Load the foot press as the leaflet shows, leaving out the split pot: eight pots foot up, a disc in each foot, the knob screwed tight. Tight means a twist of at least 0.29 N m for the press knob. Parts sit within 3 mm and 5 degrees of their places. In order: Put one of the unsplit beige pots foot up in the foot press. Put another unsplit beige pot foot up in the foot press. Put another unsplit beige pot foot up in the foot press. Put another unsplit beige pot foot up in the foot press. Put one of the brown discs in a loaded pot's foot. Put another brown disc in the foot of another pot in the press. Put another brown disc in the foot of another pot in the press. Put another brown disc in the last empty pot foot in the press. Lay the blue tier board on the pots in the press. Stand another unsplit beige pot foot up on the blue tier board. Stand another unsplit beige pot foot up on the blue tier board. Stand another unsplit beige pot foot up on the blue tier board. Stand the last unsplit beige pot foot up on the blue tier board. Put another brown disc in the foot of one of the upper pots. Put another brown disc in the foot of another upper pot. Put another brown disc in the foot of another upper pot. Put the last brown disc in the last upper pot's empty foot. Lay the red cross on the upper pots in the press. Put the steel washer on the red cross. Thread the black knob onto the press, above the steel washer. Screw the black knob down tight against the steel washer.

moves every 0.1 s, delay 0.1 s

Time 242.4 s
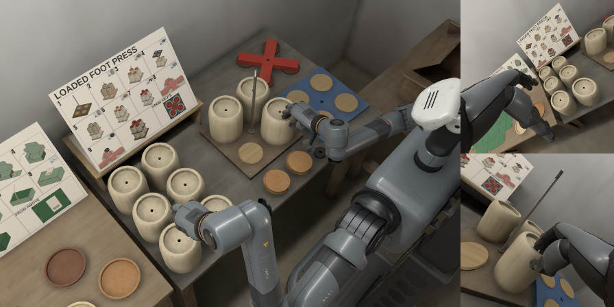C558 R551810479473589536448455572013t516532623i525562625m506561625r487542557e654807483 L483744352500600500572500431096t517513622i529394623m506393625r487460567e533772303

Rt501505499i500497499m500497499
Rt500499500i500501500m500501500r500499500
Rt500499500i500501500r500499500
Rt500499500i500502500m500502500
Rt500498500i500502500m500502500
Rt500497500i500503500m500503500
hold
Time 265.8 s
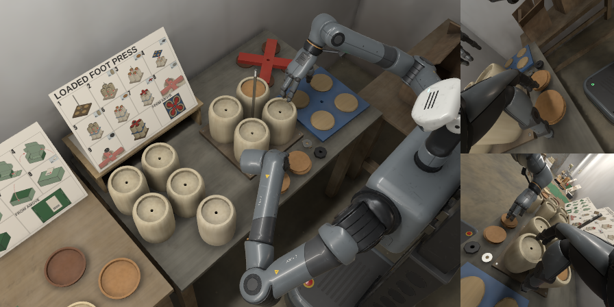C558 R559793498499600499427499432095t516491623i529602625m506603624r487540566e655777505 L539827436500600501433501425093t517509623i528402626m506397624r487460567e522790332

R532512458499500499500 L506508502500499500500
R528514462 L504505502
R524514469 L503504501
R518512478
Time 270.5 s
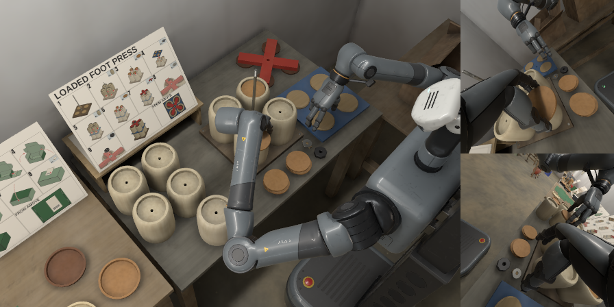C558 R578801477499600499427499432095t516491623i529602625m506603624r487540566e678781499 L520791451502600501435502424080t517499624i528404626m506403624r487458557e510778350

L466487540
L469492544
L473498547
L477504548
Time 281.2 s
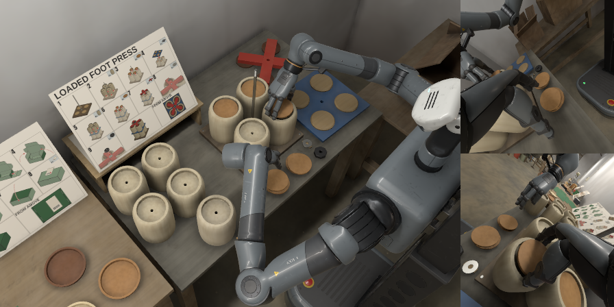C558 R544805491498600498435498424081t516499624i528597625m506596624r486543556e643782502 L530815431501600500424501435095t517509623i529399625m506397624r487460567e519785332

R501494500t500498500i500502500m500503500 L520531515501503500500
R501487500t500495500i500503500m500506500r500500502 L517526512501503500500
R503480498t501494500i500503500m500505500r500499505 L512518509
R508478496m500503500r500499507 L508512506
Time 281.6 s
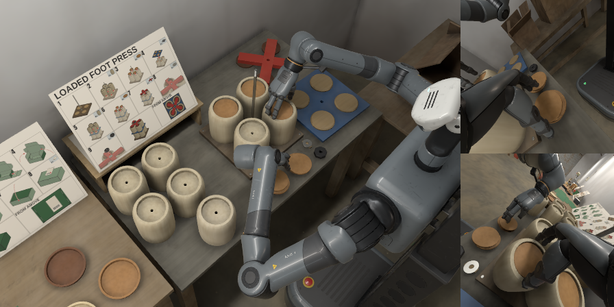C558 R544802491499600498435498424088t516495624i528600625m506600624r487542557e642781503 L538829438501600501421501439095t517509623i529399625m506397624r487460567e521792338

R517480493r500499506 L504506503
R525484490t500499500r500499505 L502502501
R534490487500502500500r500500503
R541497485500504499500i500501500r500500502
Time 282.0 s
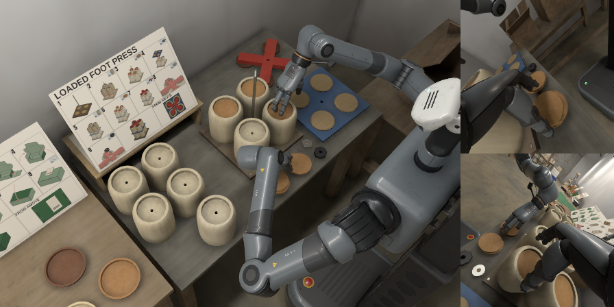C558 R550794488498600498435498424095t517491623i529602625m506603624r487540564e647779504 L540832440501600501421502439095t517509623i529399625m506397624r487460567e522793339

R542505483500504499500
R540512483500504499500
R534515485500504499500
R527514487500503499500
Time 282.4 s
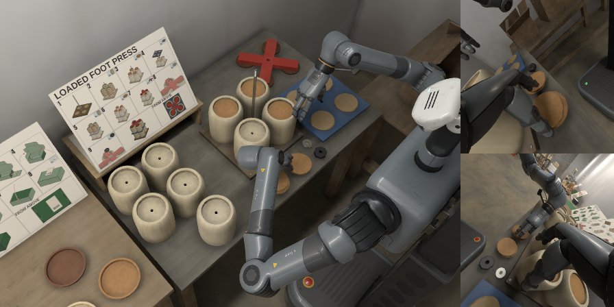C558 R568795482499600499430498429095t517491623i529602625m506603624r487540566e666781502 L541832440501600501421502439095t517509623i529399625m506397624r487460567e522794339

R519511490500502499500
R512508493
R506505497499501499500
hold
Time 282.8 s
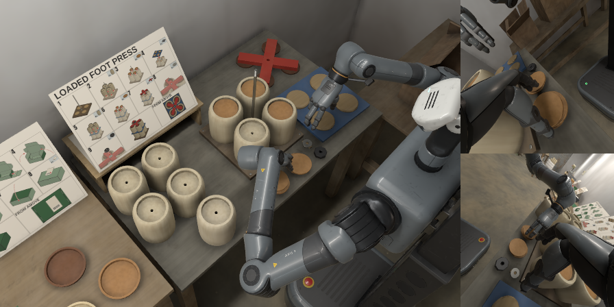C558 R577800477499600499427499431095t517491623i529602625m506603624r487540566e677782499 L541832440501600501421502439095t517509623i529399625m506397624r487460567e522794339

R501500500
hold
R500500500
hold
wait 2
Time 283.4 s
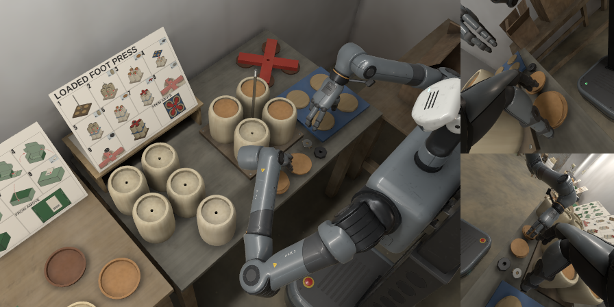C558 R578801477500600499427499432095t517491623i529602625m506603624r487540566e677782498 L541832440501600501421502439095t517509623i529399625m506397624r487460567e522794339

L500506500500501500500
L500511499
L499514499
L499514500
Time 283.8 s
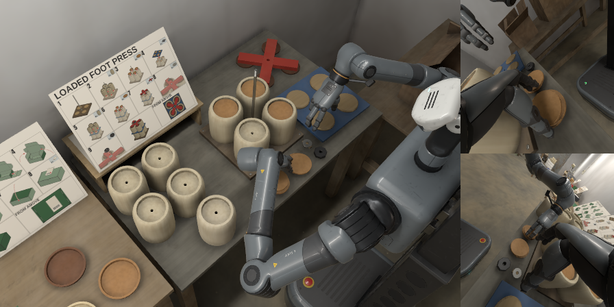C558 R578801477500600499427499432095t517491623i529602625m506603624r487540566e677782498 L541835439501600501420502440095t517509623i529399625m506397624r487460567e522794339

L500513500
L500511500
L500506500
hold
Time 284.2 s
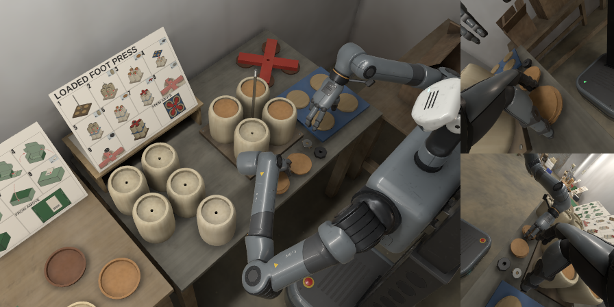C558 R578801477500600499427499432095t517491623i529602625m506603624r487540566e677782498 L540841439501600501420502440095t517509623i529399625m506397624r487460567e524796339

hold
Lt500494500i500504499m500506500
Lt500488500i499510499m500512500
Lt500488500i499510499m500513500
Lt500499500i500499500m500500501
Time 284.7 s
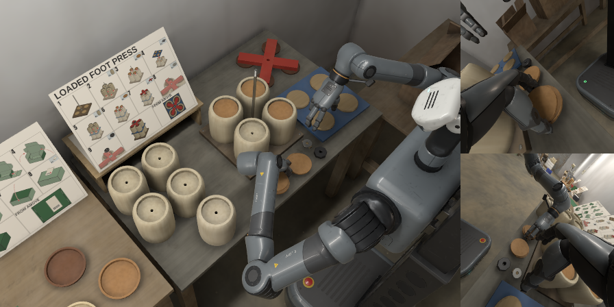C558 R578801477500600499427499432095t517491623i529602625m506603624r487540566e677782498 L540841440501600501420502440081t517502623i528405624m506405624r487460567e524796339

Lt500493502i500500502m500500501r500500498
L500500500499500500500t500487502i500505502m500504500r500500497
Lt500485502i499508502m500507500
Li499509501m500508500r500500497
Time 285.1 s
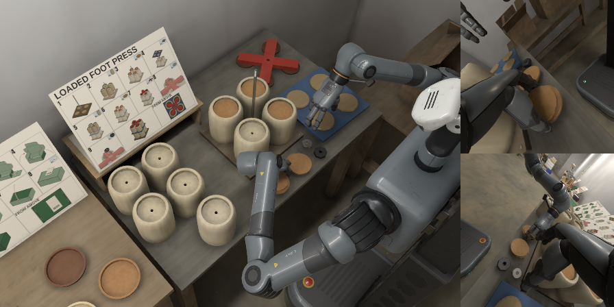C558 R578801477500600499427499432095t517491623i529602625m506603624r487540566e677782498 L540841439501600500420501440080t517500624i528403625m506404625r487460564e524796339

Lt501486501r500500497
Lr500500497
Lr500500497
L500496499
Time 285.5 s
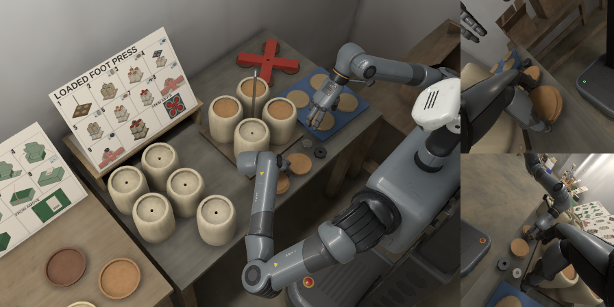C558 R578801477500600499427499432095t517491623i529602625m506603624r487540566e677782498 L540841439501600500420501440080t516500624i528404625m506404625r487460561e524796339

L500489499r500499497
L500480500
L501472500
L500463500t502486501r500499499
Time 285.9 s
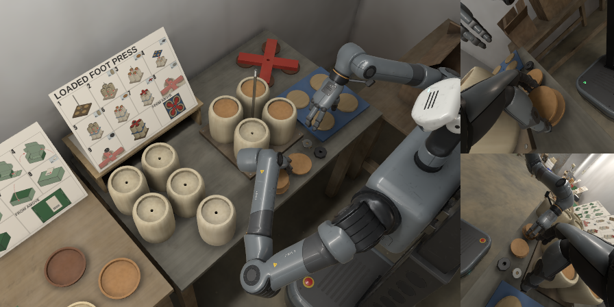C558 R578801477500600499427499432095t517491623i529602625m506603624r487540566e677782498 L540835439501600500420501440080t516500624i528404625m506404625r487459558e523794339

L500455502
L497449504
L494447506
L490450511
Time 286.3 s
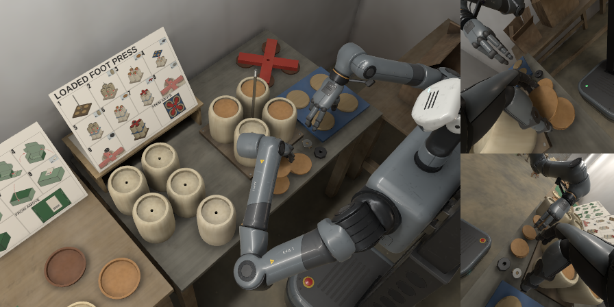C558 R578801477500600499427499432095t517491623i529602625m506603624r487540566e677782498 L539815440501600501420501440079t517500624i528404625m506405625r487458557e518789341

L485456516
L480464522
L475471529
L474480534
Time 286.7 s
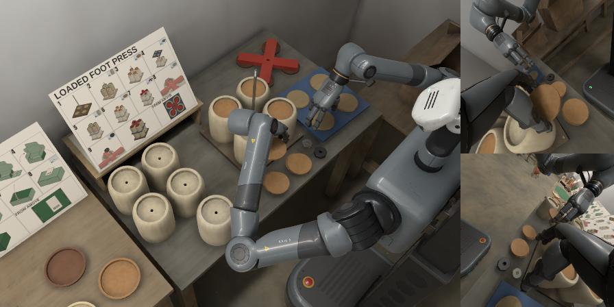C558 R578801477500600499427499432095t517491623i529602625m506603624r487540566e677782498 L532797448501600500420501440079t517500624i528404625m506407625r487458557e512782352

L475492536
L479505534
L483515531
L487519523
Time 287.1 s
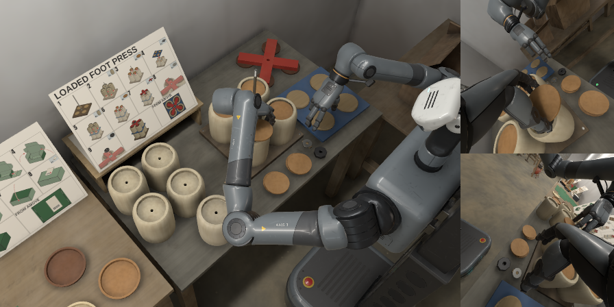C558 R578801477500600499427499432095t517491623i529602625m506603624r487540566e677782498 L522795463502600500420501440079t517500624i528404625m506407625r487458557e510777367

L493520512
L497518504
L499515501
L500510500
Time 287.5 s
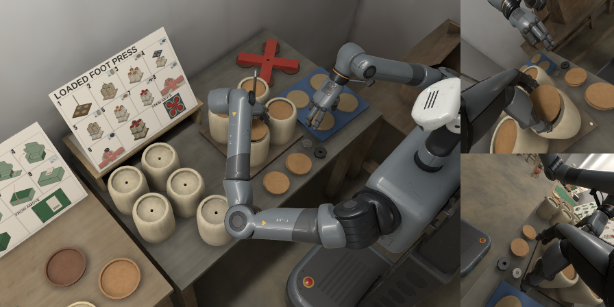C558 R578801477500600499427499432095t517491623i529602625m506603624r487540566e677782498 L519803468502600500420501440079t517500624i528404625m506407625r487458557e512779372

L501505500
hold
L500501500
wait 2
L499501501
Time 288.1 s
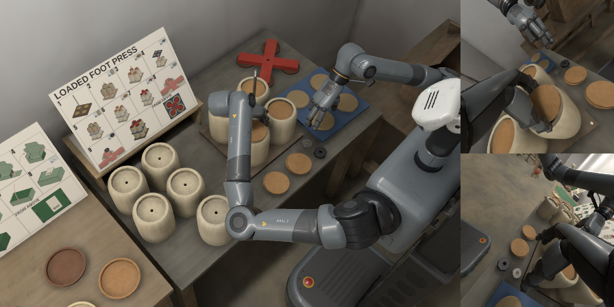C558 R578801477500600499427499432095t517491623i529602625m506603624r487540566e677782498 L519805468501600500420501440078t517500624i528404625m506407625r487458557e512780372

L498501503
L498501504
L498501504
hold
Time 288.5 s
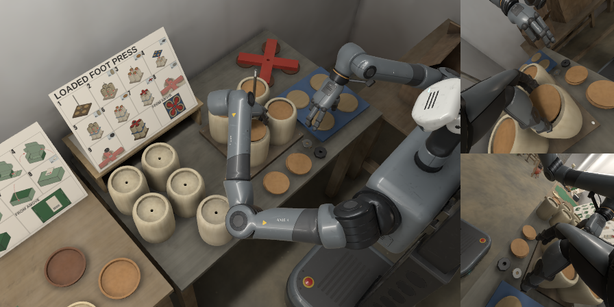C558 R578801477500600499427499432095t517491623i529602625m506603624r487540566e677782498 L519805469502600500420501440078t517500624i528404625m506407625r487458557e512780373

L499501501
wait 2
L499501502
L499501503
hold
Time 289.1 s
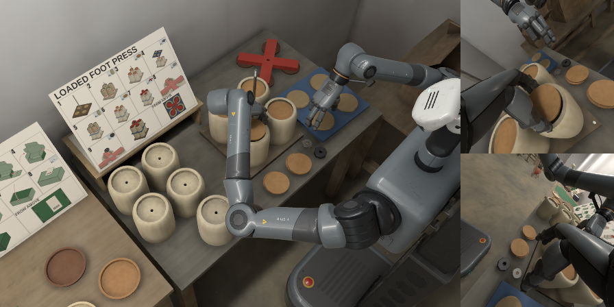C558 R578801477500600499427499432095t517491623i529602625m506603624r487540566e677782498 L518805470501600500420501440079t518500624i528404625m506407625r487458557e512779374

Lt500489501i500507501m500503500r500499500
Lt500496500i500502500m500501500r500499500
Lt500501500i500499500m500499500r500501500
Lt500501500i500499500m500498500r500501500
Lt500502500i500498500m500498500
Li500498500m500497500
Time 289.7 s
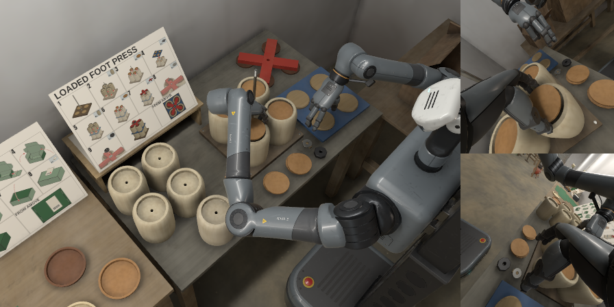C558 R578801477500600499427499432095t517491623i529602625m506603624r487540566e677782498 L518805470501600500420501440082t517502624i528402625m506406625r487458557e512779374

Lt500505500i500496500m500492501r500500501
Lt500506499m500489500r500501505
Lt500507499m500490500r500501505
Lt500505498m500497499r500501506
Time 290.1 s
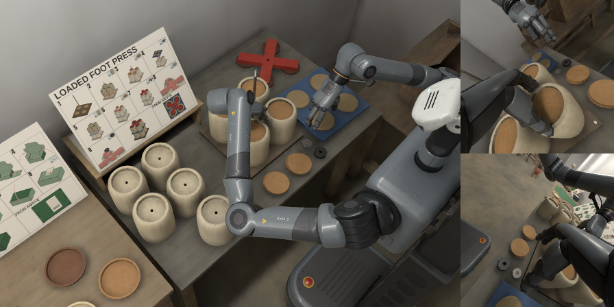C558 R578801477500600499427499432095t517491623i529602625m506603624r487540566e677782498 L518805470501600500420501440092t517507624i529398625m506399625r487459559e512779374

Lm500501500r500501505
L500499500t500500501m500502500
Lt500498501i500499500r500500502
hold
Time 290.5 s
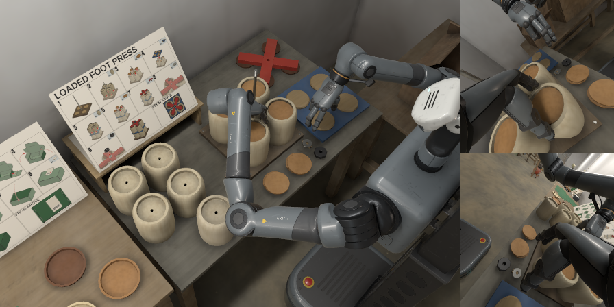C558 R578801477500600499427499432095t517491623i529602625m506603624r487540566e677782498 L518805470501600500420501440096t517512622i529398625m506396625r487460565e512779374

Lr500500501
hold
hold
R502502505500503500500t500496498i500505498m500504500 L500492500
R504504512499506500500e508503495 L501482500500499500500
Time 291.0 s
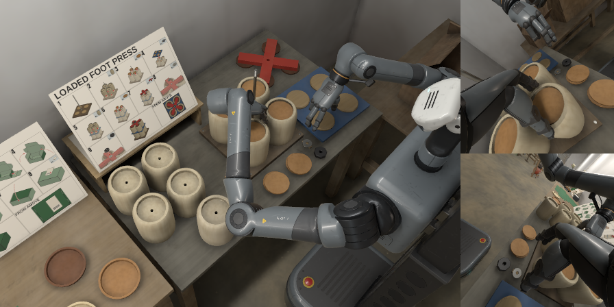C558 R578801477500600499427499432095t517491623i529602625m506603624r487540566e677782498 L518805470501600500420501440095t517509623i529398625m506397625r487460567e512779374

R506507521499510500500t500497499 L502472498500495500500
R507510527498513500500t500498500 L505464497500490500500t500502500i500497499m500499500
R509512532498516500500 L510456496501485501500t500504499i500495499m500496500
R510512535498518500500 L516453496500483501500
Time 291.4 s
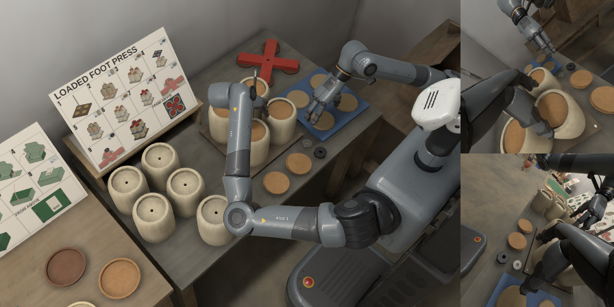C558 R580804486500600497418498443096t517487622i529603625m506607624r487540566e683783496 L519794470501600500425501434096t517510623i529398625m506396625r487460567e511776374

R511513537497518500500 L524454497500482500500
R512514538497518500500 L531458498500481500500
R512514537497519500500 L539464500500481500500
R512514536498519500500 L545471502500481500500
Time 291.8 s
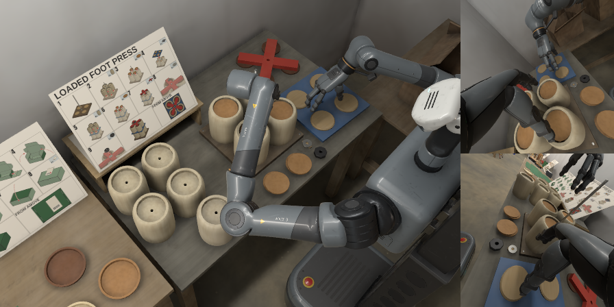C558 R584810501498600492406496467096t517487622i529603625m506607624r487540566e690783491 L529774468500600501445501416096t517513622i529394623m506393625r487460567e508771372

R513514536498518500500 L549481505500481500500
R515515536498518500500 L551489509500481500500
R516515535498519500500 L551498513500481500500
R517514534497519500500 L550506517501482500500
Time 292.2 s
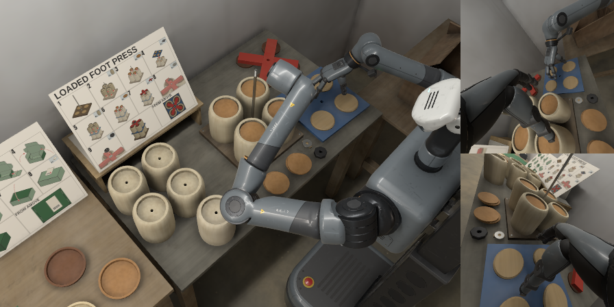C558 R590816517496599489400495494096t517487622i529603625m506607624r487540566e694784488 L549765471499600501471500404096t517513622i529394623m506393625r487460567e509766380

R518514534497518500500 L548514519501482500500
R518514534498518500500 L544520520500481500500
R518513534498519500500 L537528520500482500500
R519513534498519499500 L529535518501483500500
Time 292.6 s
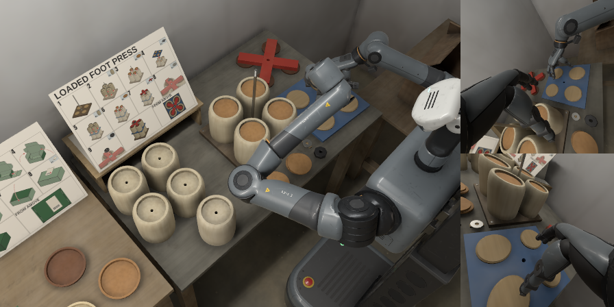C558 R597822532492599486403496522096t517487622i529603625m506607624r487540566e697786484 L570770479498600500499500400096t517513622i529394623m506393625r487460567e514763395

R519512533498518499500 L521542515501482500500
R519512533498518500500 L514548512501481500500
R519512533497519500500 L507552509501482500500
R520512534497519500500 L502553507500482501500
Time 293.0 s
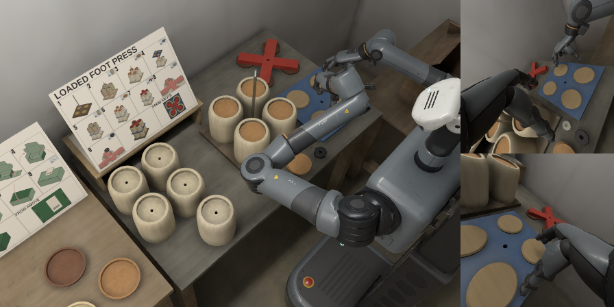C558 R605828547489598484413498548096t517487622i529603625m506607624r487540566e698787483 L579788486497600500526501403096t517513622i529394623m506393625r487460567e522768404

R520511534498518500500 L498553505500481501500e512519503
R519511533498518500500 L496553504501481500500e512519501
R518510529498516500500 L494553503501482500500e513521499
R515509525499514500500 L492551502500482500500e514521499
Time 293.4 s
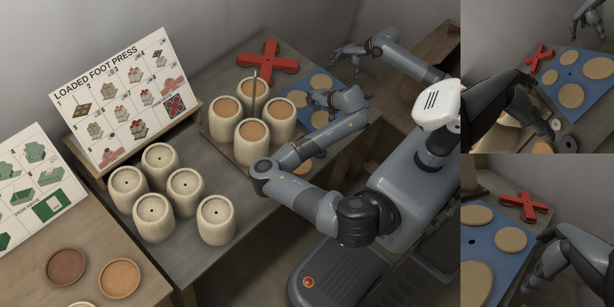C558 R614833561484597483429501571096t517487622i529603625m506607624r487540566e696788484 L579811489496600500552502414096t517513622i529394623m506393625r487460567e528777405

R511506518499511499500 L492544501500484501500e512518499
R507504511499507499500 L493536501500487501500e510514499
R504502506500503500500 L494526500500491500500
L496517500501494500500
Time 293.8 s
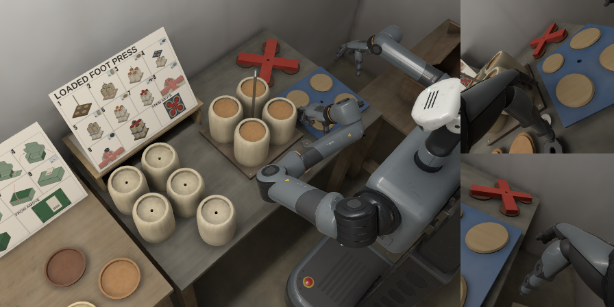C558 R619836570482597483442504581096t517487622i529603625m506607624r487540566e693789485 L576830490496600499570502429096t517513622i529394623m506393625r487460567e533785405

R500500500 L498509499
R500499500 L499503500500499500500
L500501500
R500500500500501500500 L500500500
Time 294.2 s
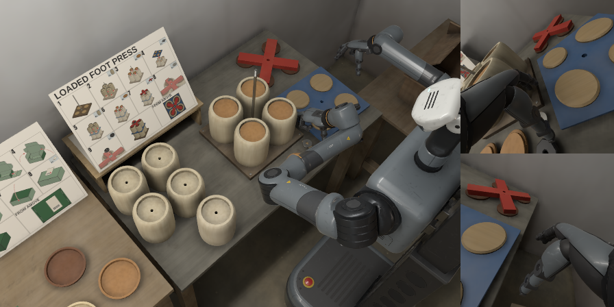C558 R619836570482597483442503582096t517487622i529603625m506607624r487540566e693789485 L575835489496600499574503433096t517513622i529394623m506393625r487460567e535787404

hold
hold
hold
Lm500507500
Lm500530496
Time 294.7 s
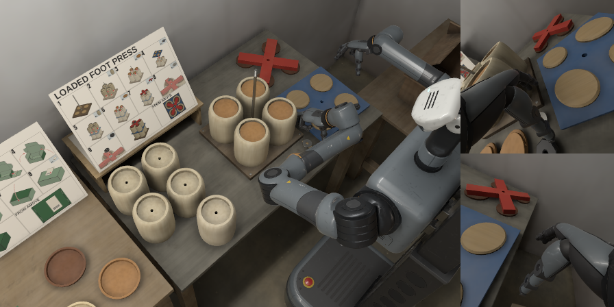C558 R619837570481597483443503582096t517487622i529603625m506607624r487540566e693789485 L575835489496600499574502433096t517513622i529394623m506393625r487460567e535787404

Li500501501m500554476
Lm500551460
Lm500530458
Lm500510474
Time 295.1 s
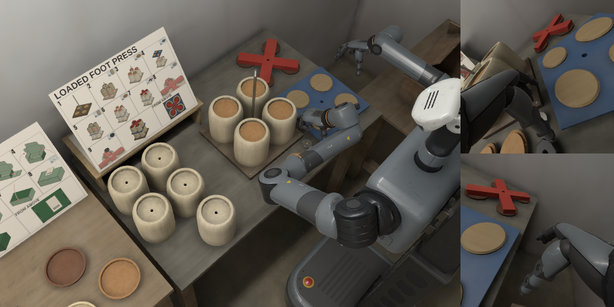C558 R619837570481597483443503582096t517487622i529603625m506607624r487540566e693789485 L575835489496600499574502433076t517513622i529394624m506446602r487460567e535787404

hold
Lm500501496
L500501500
L500508500
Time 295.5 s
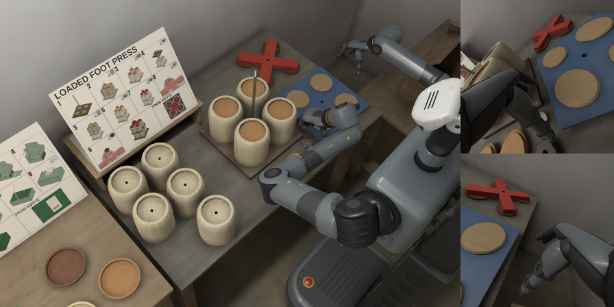C558 R619837570481597483443503582096t517487622i529603625m506607624r487540566e693789485 L575835489496600499574502433071t517513622i529395624m506456576r487460567e535787404

L501515500
L501519500500499500500
L500519499
L500516499
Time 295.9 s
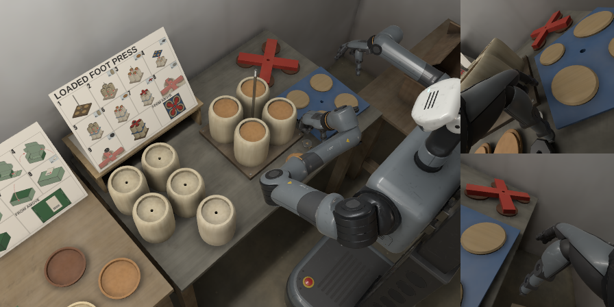C558 R619837570481597483443503582096t517487622i529603625m506607624r487540566e693789485 L575840490496600499575502434071t517513622i529395624m506456575r487460567e536789404

L500512500
L501508501501501499500
L503504503502501498500e499499500
L505501504503500497500
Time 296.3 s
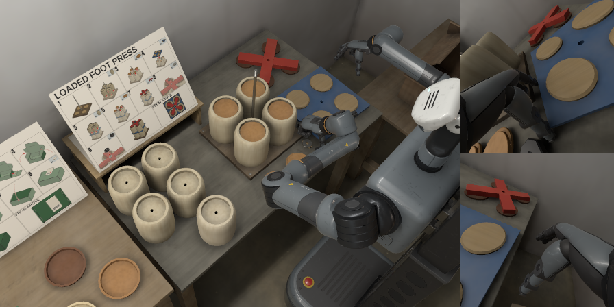C558 R619837570481597483443503582096t517487622i529603625m506607624r487540566e693789485 L575846490496600499575502433071t517513622i529395624m506456575r487460567e537791403

L506500505503500497500
L506500505503501497500
R500501500 L506500505503501496500t502499501
R500505500 L506500505503501496500i500499500
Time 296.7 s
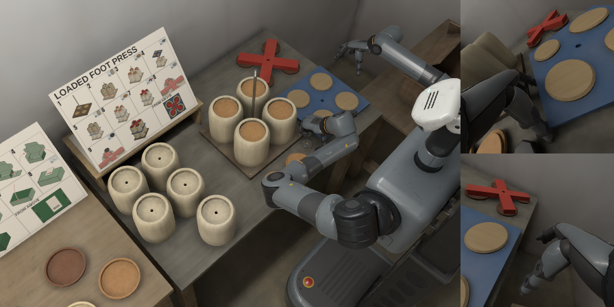C558 R619836570481597484443503582096t517487622i529603625m506607624r487540566e693789485 L577846492501600503574502433072t516514621i529395624m506456575r487460567e537791403

R500511500 L506500505503501497500
R500516500 L506500505503501497500
R501517500 L507500506503501496500
R501516500 L507500506504501496500
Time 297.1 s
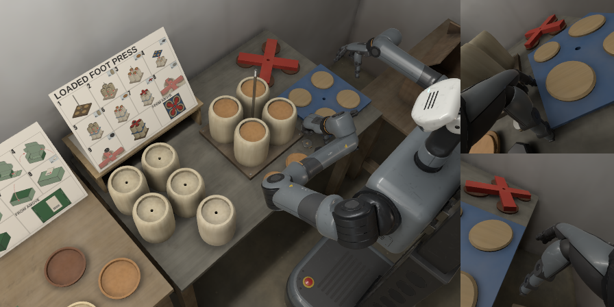C558 R619841570482597483443503582096t517487622i529603625m506607624r487540566e692791484 L579846493506600508574501432070t517513622i529396624m506456575r487460567e537792402

R500514499 L507500505503501497500i500498499
R499510499 L506500504503501497500i500497499
R500508500 L505500504503501497500
Lt499500500
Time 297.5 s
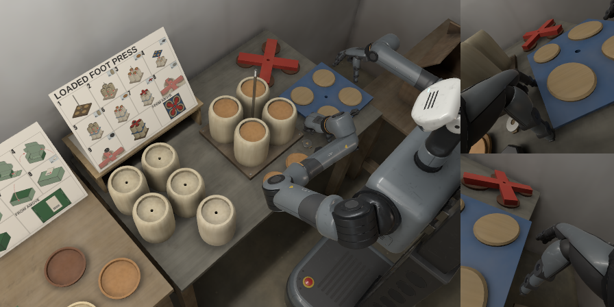C558 R619847570482597483443503582096t517487622i529603625m506607624r487540566e691793484 L582846496511599512573500432070t517513622i529397624m506456575r487460567e538793402

R500502500 Li500497499
L501500501
hold
hold
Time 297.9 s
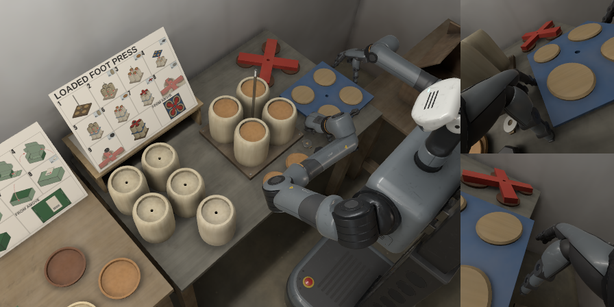C558 R619848570482597483443503582096t517487622i529603625m506607624r487540566e691793484 L583847497513598514573500432071t517513622i529394624m506456575r487460567e538793401

hold
hold
Lt501500500
hold
Li500499500
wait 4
Li500499500
Lt500499499i500501500
Li500501500
hold
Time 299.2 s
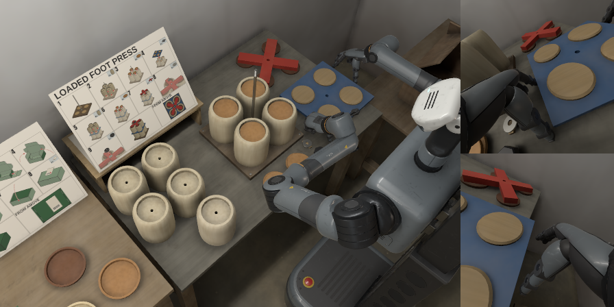C558 R619848570482597483443503582096t517487622i529603625m506607624r487540566e691793484 L583847497513598514573500432071t517513622i529395624m506456575r487460567e538793401

Lt500500501i500497499
L500500499500501500500
Li501496498
L500500500t499500500
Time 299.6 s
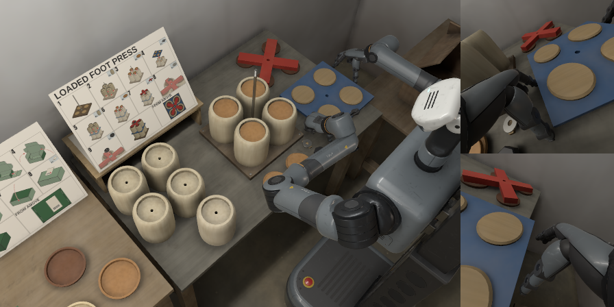C558 R619848570482597483443503582096t517487622i529603625m506607624r487540566e691793484 L583847497513598514573500431070t517513622i529396624m506456575r487460567e538793401

Lt500501500i501496499
hold
R498500501500499500500 L498500501501499500500
R494500502500497500500 L495500503502498499500i500497499
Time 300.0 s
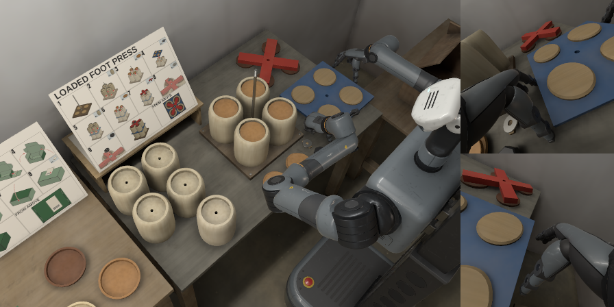C558 R619848570482597483443503582096t517487622i529603625m506607624r487540566e691793484 L583847497513598514573500431072t517513622i529394623m506456575r487460567e538793401

R490500503500496500500 L491500506502498498500t500499500
R489500503500496500500 L489501508502499497500i500501500e495496499
R490500501500497500500 L491500508i500503501
R493500499500498500500 L495499507501500499500
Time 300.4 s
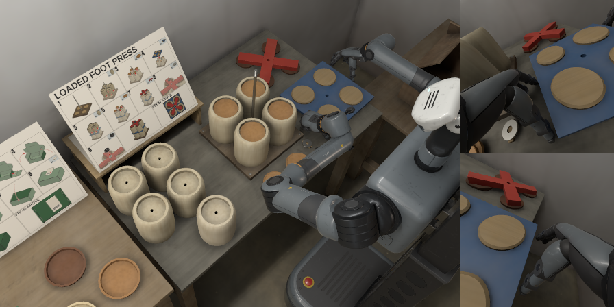C558 R615848571482597482438503579096t517487622i529603625m506607624r487540566e688793486 L579847499515597517574500433072t517514621i529393623m506456575r487460567e537793401

R495500497 L500500506501500499500
R495500496 L503500505
R495500496 L505500505
R494500495 L506499505
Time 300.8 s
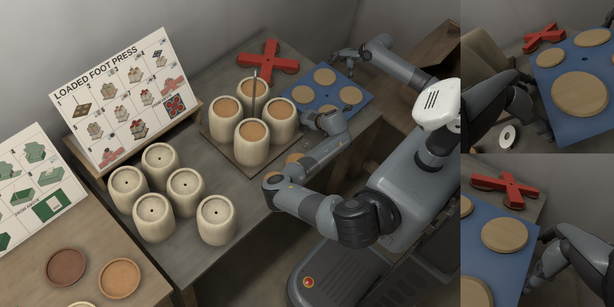C558 R613848570483597482437503578096t515487622i529603625m506607624r487540566e687793486 L579847502516597517575499434071t517513621i529395624m506456575r487460567e537792402

R494500494t502500500i501505498 L507499505
Rt504500500
Rt505499500i500504498
Rt506498500 Li500497499
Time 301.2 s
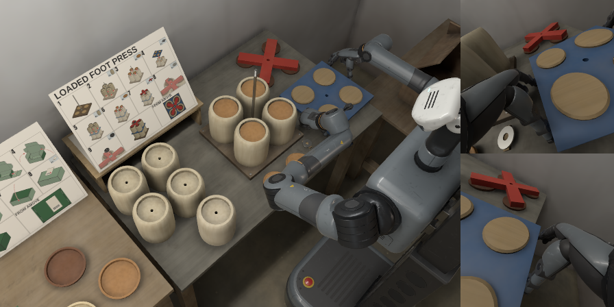C558 R612848570483597483438504579096t513489622i529605624m506607624r487540566e687793486 L579847502515597518576500435071t516513621i529397624m506456575r487460567e539793403

Rt507497500i500504499
hold
Rt508497499 Lt502499500i501496498
Rt509496499
